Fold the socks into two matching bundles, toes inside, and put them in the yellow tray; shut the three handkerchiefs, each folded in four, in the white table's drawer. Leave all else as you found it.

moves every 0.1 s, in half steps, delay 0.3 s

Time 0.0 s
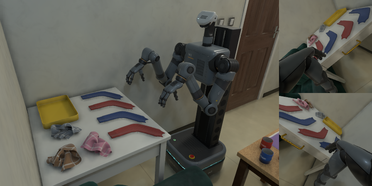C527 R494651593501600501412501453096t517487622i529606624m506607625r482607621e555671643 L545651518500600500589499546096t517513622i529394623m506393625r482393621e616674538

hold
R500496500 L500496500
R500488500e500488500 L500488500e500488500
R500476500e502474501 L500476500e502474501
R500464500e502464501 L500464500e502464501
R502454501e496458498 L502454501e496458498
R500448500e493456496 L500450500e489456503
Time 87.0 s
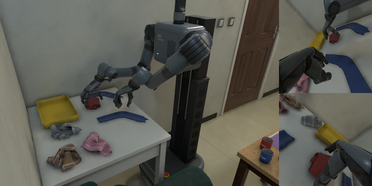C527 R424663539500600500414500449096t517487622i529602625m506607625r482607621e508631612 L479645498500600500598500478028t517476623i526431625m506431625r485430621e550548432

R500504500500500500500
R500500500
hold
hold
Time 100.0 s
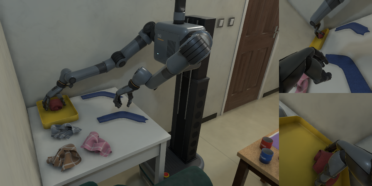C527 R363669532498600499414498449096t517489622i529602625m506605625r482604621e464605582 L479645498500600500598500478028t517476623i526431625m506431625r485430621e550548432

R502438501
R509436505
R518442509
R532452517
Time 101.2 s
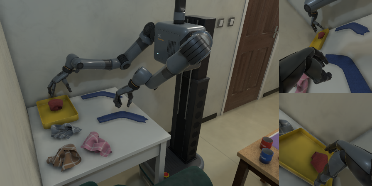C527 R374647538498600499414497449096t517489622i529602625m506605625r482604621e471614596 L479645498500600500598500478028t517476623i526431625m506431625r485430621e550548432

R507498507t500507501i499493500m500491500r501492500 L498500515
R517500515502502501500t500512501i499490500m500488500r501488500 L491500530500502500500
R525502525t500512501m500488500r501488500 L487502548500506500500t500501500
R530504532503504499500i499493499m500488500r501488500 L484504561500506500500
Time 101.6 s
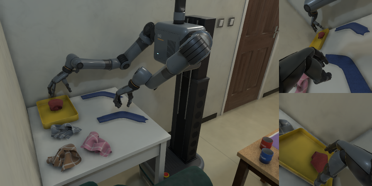C527 R375646539498600499414498449093t517490623i528598626m506602624r483601621e471615597 L479645499500600500598500478031t517477623i526429625m506430625r485429621e549549433

R531506533503504499500t500504499i499491499m500488500r501488500 L482506567500506500500e444516526
R531506533504504500500t500503498i499490499m500488500r501488500 L482506567500506500500e442514533
R530506532t500508499i499489500m500488500r501488500 L482508567502506501500e445512532
R531508531503502499500t500511500i499488500m500489500r501489500 L483508567502506501500
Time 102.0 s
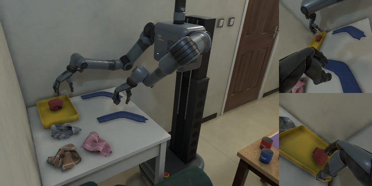C527 R380647544497600501413498451069t517503625i527589625m506588625r484588621e475618601 L476646510500600500597500474032t517477623i526429625m506429625r485429621e541551436

R529508529503504499500t500512500i500495500m500495500r500495500 L482510567500506500500
R529510529503504499500t500511500i500495500m500496500r500496500 L484512565500506500500
R527510528503504499500t500499500i500499500m500499500 L484510565500506500500
R526512530504504500500t500507499i499492499m500495499 L484512565502506501500e455518547
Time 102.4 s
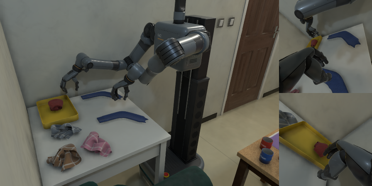C527 R387649552497600503411499453044t517513624i526574625m506573625r485573621e483622608 L472648526501600500595499469032t517477623i526429625m506429625r485429621e526555446

R524510529t500501500i500498500m500499500 L484512565501506503500
R523512528503502499500t500505500 L485512566499506502500
R524512526503502499500t500505500i500499500m500499500 L485514566500506500500
R522514525503502499500t501517497i499491498m500496499 L486514564
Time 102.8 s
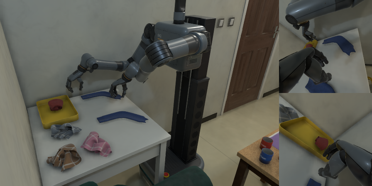C527 R393651558497600506410499456034t517519623i526569624m506570624r485571621e489625613 L468651540500600500594500465032t517477623i526429625m506429625r485429621e517559456

R520516524t500502500i500499500m500499500 L488516565502504501500e472522553
R520518524502502501500i500503501m500502501 L488518565e473522559
R520522524 L486520564500504500500
R519526523502500501500m500502500 L486522562
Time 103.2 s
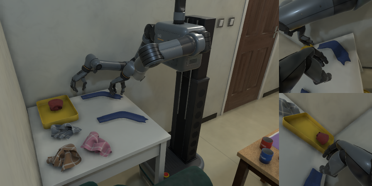C527 R397654563497600507410500457022t517528622i525565624m506568624r485571621e493626616 L465654553500600500593500462032t517477623i526429625m506429625r485429621e511563464

R519530523i500501500 L483528558502504501500
R518534520502502501500 L482534552
R514534516 L485534536e493528545
R508530510 L490528520
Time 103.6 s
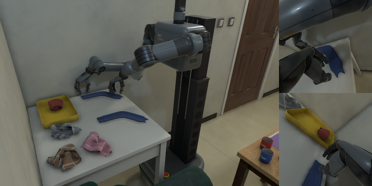C527 R402660570496600508410500457031t517523623i526571625m506571624r485571621e501627621 L461660569501600500591500459032t517477623i526429625m506429625r485429621e506571480

R502516504 L495514509
hold
hold
L501500498
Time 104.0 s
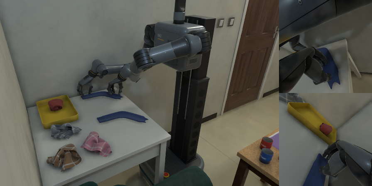C527 R404666572496600509409500458032t517523623i526571625m506571624r485571621e505628622 L459666575500600501591500459032t517477623i526429625m506429625r485429621e505575487

hold
hold
R500506500 L500506500
R500518500 L500518500
R503522499 L500522500
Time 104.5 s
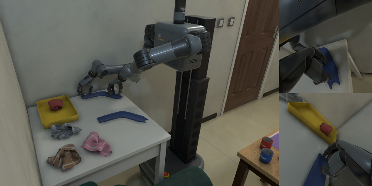C527 R404666572496599509409500458032t517523623i526571625m506571624r485571621e505628622 L459666574500600501591500459032t517477623i526429625m506429625r485429621e505575487

R501516498 L500514500
R500510500 L500508500
R500506500 L500506500
R500506500 L500506500
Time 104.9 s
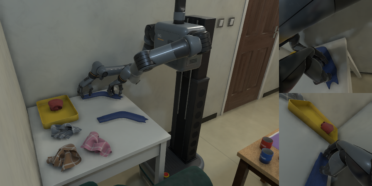C527 R404669572496599509409500458032t517523623i526571625m506571624r485571621e505628621 L459669575500600501591500459032t517477623i526429625m506429625r485429621e506578487

R500508500 L500506500
Ri500501500 L498506499
L498508499
hold
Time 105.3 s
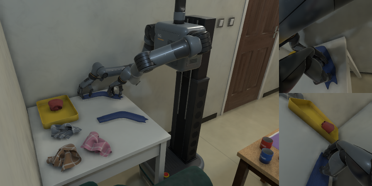C527 R404670572495599509409499458032t517522623i526570625m506571624r485571621e506628621 L459670575500600501591500459032t517477623i526429625m506429625r485429621e506579488

hold
Rt500505500i500496500m500496500r500495500 Lt500495500i500505500m500505500r500506500
R500508500 L501506498
Ri500495500m500495500r500495500 Lm500505500
Rt500504500i500495500m500495500r500494500 L498506499t500496500i499505500m500505500r501506500
Rt500504500i500495500r500495500 Lt500496500i500505500m500505500r501506500
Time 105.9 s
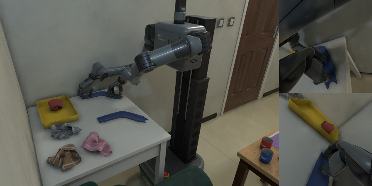C527 R404670572495599509409499458029t517524624i526570625m506569624r485569621e506628621 L459670575500600501591500459029t516477623i526430625m506431625r485431621e506579488

Rt500504500i500495500m500495500r501494500 Li499505500m500505500
R501510503t500505500i500495500m500495500r501494500 Lt501496500i499506500m500505500r501506500
Rt500505500i500495500m500495500r501494500 Lt501495500i499506500m500505500r501506500
R501508503t501506500i499495500m500495500r501494500 Li499506500m500505500r501506500
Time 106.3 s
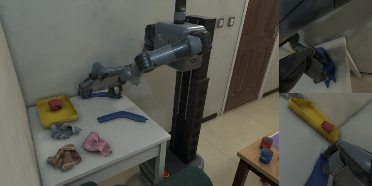C527 R404670572495599509409499458021t516527624i525565625m506564624r486563621e506628621 L459670575500600501591500459021t516473623i525435625m506436625r486437621e506579488

Rt501506500i499494500m500495500r501494500 Lt500495500i499507499m500505500r501506499
Rt501507500i499494500m500495500r501494500 Lt500495500i499507499m500505500r501506499
R499508502501500498500t500507499i499494500m500495500r501494499 L501506498t500495500i499507499m500506500r501506500
Rt500508499i499494500m500495500r500495499 Lt500495500i499506500m500506500
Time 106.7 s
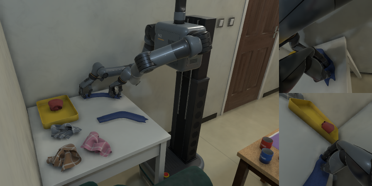C527 R404670572495599509409499458012t516530624i525560625m506559624r487556621e506628621 L459670575500600501591501459011t517469624i525440625m506442625r487444621e506579488

Rt500509499i499494499m500495500 Lt500495500i499506500m500506500r500503500
Ri499494499m500495500 Lt500494500i499507499m500505500
Rt501504499i500497499m500499499 Lt500493499m500502499
Rt502518494i499489496m500494497 Lt501490497i499507498m500504498
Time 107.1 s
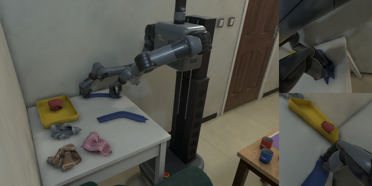C527 R404670572495599509409500458000t516536624i524553626m506552625r487549621e505628621 L459670575500600501591501459000t517464624i524447626m506448625r487451621e506579488

Rt504532485i498480491m500490494 Lt503475490i499515494m500509495
Rt506541478i498475487m500487493 Lt505463481i498522489m500514493
Lt506459478i498525487m500515492
Lt506460478
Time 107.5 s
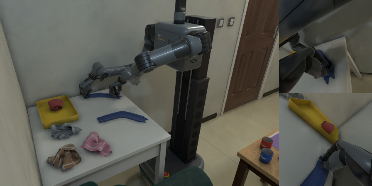C527 R404670572496599509409500458000t516537625i524552625m506551625r487548621e505628621 L459670575500600501591501459000t517463625i524449625m506449626r487452621e506579488

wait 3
R500510500
hold
R499508502
hold
hold
L500508500
hold
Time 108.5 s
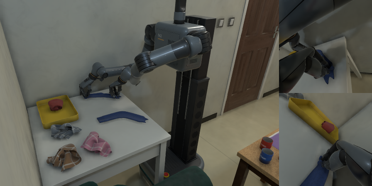C527 R404670572495599509409500458000t515539624i524550625m506550625r487548620e505628621 L459670575500600501591501459000t516461624i524450625m506450625r487452621e506579488

Li498524488
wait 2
R500494500 L501494498
R501478498 L502476497
R505458491498500499500 L506458490
R512446481495500497500 L513448480
R521452466493500496500 L522454464e501460461
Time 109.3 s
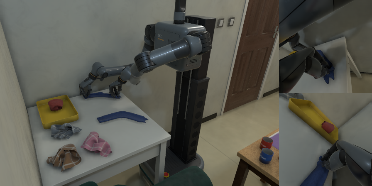C527 R404668572496599509409500458000t515539624i524550625m506550625r487548620e505628621 L459668574500600501591500459000t516462624i524451625m506450626r487452621e506578487

R529468452493500496500 L529468452e507462450
R531480446493500496500 L533480445
R532484444493500496500 L535486444
R535490444494500499500 L535490444498502499500
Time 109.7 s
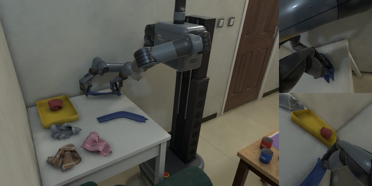C527 R409659565498600505409501458000t515540624i524550625m506551625r487548620e505629620 L463659567500600501591501459000t516461624i524451625m506450626r487452621e506570477

R537496443496500500500 L536496442e524486449
R537498443 L536500442e528484447
R534500441 L536502442e531490449
R534502441 L534502441e534492453
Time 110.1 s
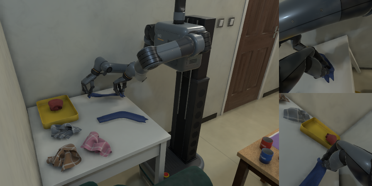C527 R416656552500600500409500458000t515540624i524550625m506551625r487548620e507631614 L471656554500600500591500458000t515461624i524451625m506449626r487452621e511567465

R533502443 L534502441e538490450
R536500442 L536502442e538488453
R536498442498500499500e500506474 L536500442e543490453
R536498442e487494490 L534500441e547488454
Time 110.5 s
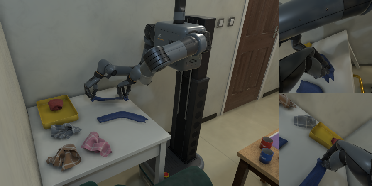C527 R423656541500600500409500458000t515540624i524550625m506551625r487548620e508632610 L478656543500600500591500458000t515461624i524451625m506449626r487452621e517565456

R536500442e482494491 L534502441e551488456
R535502444 L536502442e554488458
R536502442e488498478 L537502443e557488460
R537502443e479496485 L537504443e560490464
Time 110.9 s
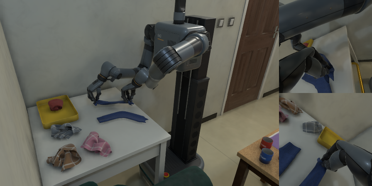C527 R432656526500600500409500458000t515540624i524550625m506551625r487548620e507632604 L486656529500600500591500458000t515461624i524451624m506449626r487452621e530562443

R538508446e484498483 L537508443e560492467
R538512446e480496483 L538514446e563496470
R536514449e482496484 L536516449e561498477
R530514459e490498482 L531514458e551498482
